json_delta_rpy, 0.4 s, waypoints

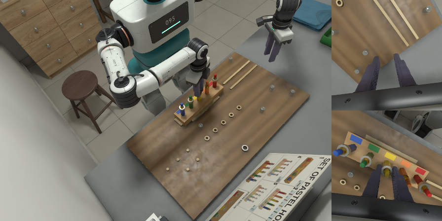R 353 -37 127, 1 0 -100, -37 93 0, 25. L 453 300 174, 0 0 -100, -89 45 0, 36. Base. Camera 809 -448 970, -48 24 -84, 62 77 -14

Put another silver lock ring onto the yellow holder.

{"right": {"position": {"x": -0.2, "y": -0.6, "z": -2.1}, "rotation": {"roll": 0.0, "pitch": 0.4, "yaw": -43.5}, "grip": 0.31}, "left": {"position": {"x": 0.2, "y": 0.1, "z": 0.0}}}
